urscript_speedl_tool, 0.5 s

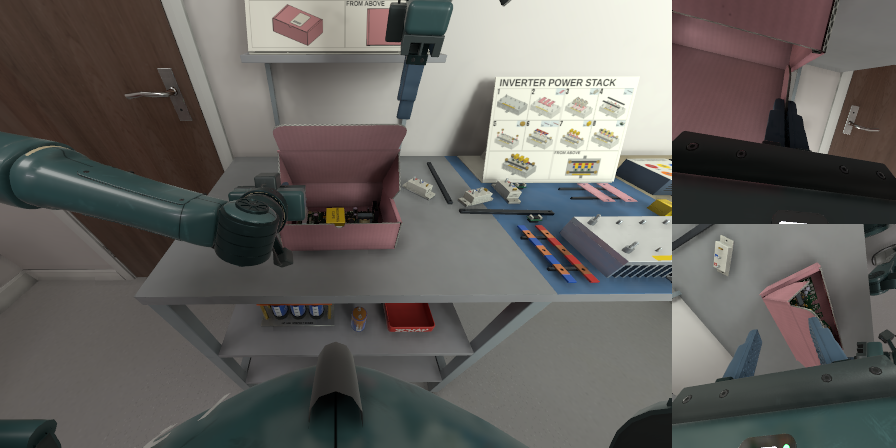R 112 96 406, 0 99 15, -18 14 -97, 59. L -108 246 380, -3 33 94, -100 0 -3, 2. Base. Head 0 42. Camera 1183, 0 67 74, 100 0 0

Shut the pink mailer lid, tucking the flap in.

speedl(in_tool([-0.155, 0.028, 0.052, -0.27, 0.02, -0.34]), a=5) # right
rq_move(118) # right
speedl(in_tool([0.000, 0.000, 0.000, 0.00, 0.00, 0.00]), a=5) # left
rq_move(255) # left
set_base([0.000, 0.000, 0.000])
set_head([0.00, 0.00])
